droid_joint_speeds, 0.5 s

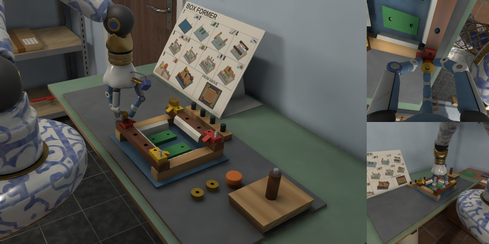R joints -83 54 -85 135 65 63 149, 363 88 98, -1 1 -100, -97 23 1, 28, tips 0 -21 147, 17 11 146, -22 10 147. Torso joints 580. Base. Camera 1 -744 609, 48 71 -51, 84 -54 3

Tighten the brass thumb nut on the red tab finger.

[0.09, -0.37, 0.24, 0.01, -0.25, -0.34, -1.85, 0.77, 0.000, -0.005, -0.001, 0.004, 0.003, -0.002, -0.004, 0.003, -0.001, 0.003, 0.000, 0.000, 0.000]
